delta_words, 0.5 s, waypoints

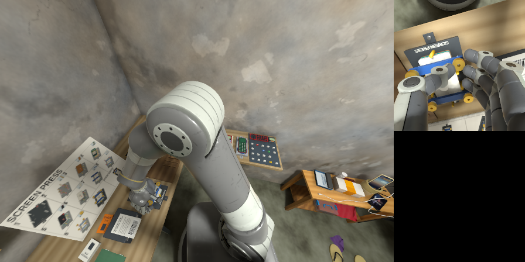R -248 746 188, -4 100 -7, -50 -8 -86, 12, tips 0 -19 176, 30 16 178, 0 17 178, -30 17 178. Base. Camera 831, 0 74 67, 100 0 0

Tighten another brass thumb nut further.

R down 8 near 1 tipaway 0 close 12t500507500i500493500m500497500r500492500
